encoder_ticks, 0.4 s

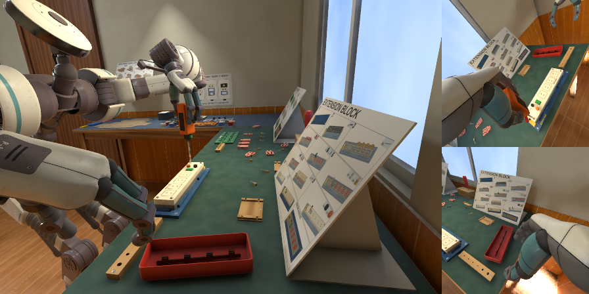R joints -38 102 77 95 120 -56 -2, 731 -437 154, -15 40 -90, 94 33 0, 80, tips 21 8 153, 30 108 155, 6 108 155. L joints 134 52 -78 133 75 -81 59, 596 78 212, -2 0 -100, -92 40 2, 36, tips 22 -29 153, 30 -85 154, 6 -85 154. Torso joints 276. Base. Camera 975 -629 329, -33 90 -28, 95 32 -6
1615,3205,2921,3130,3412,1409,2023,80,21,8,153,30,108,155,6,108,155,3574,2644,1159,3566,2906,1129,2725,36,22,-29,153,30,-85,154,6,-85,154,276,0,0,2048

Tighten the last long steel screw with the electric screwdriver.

1615,3206,2921,3128,3412,1409,2023,80,22,8,153,30,108,155,6,108,155,3566,2645,1153,3569,2898,1133,2725,21,24,-60,144,30,-66,149,7,-75,150,275,0,0,2048
